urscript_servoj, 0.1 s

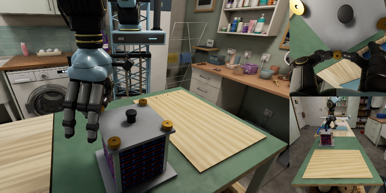R joints 10 51 6 83 -6 47 14, 832 -82 185, -1 0 -100, 96 -28 0, 22, tips 0 -25 157, 30 99 175, 0 21 160, -30 95 176. Torso joints 702. Base. Camera 1213 17 413, -89 7 -44, 7 100 1
servoj([0.1659, 0.8833, 0.0963, 1.4446, -0.1037, 0.8238, 0.2470])
rq_move(217)
set_thumb([0.000, -0.025, 0.157])
set_index([0.030, 0.099, 0.175])
set_middle([0.000, 0.021, 0.160])
set_ring([-0.030, 0.095, 0.176])
set_torso([0.702])
set_base([0.000, 0.000, 0.0000])

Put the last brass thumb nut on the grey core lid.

servoj([0.1656, 0.8894, 0.0955, 1.4454, -0.1039, 0.8158, 0.2468])
rq_move(242)
set_thumb([0.000, -0.021, 0.155])
set_middle([0.000, 0.013, 0.156])
set_base([0.000, 0.000, -0.0001])
